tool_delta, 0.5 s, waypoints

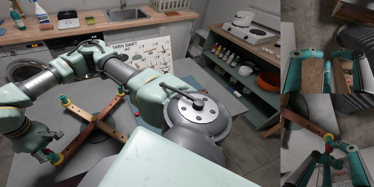R -323 485 178, 0 100 0, -50 0 -86, 28, tips 0 29 102, 17 8 144, -17 8 144. L -466 340 -182, 0 100 0, 47 0 88, 22, tips 0 19 133, 17 -10 133, -16 -9 133. Base. Head -61 47. Camera 635, 0 73 68, 100 0 0

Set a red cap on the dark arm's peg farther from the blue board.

R501500510500500500485t500499500i492499497m508499497 L500500500500500500501t500501500i500500500m500499500 B500500500
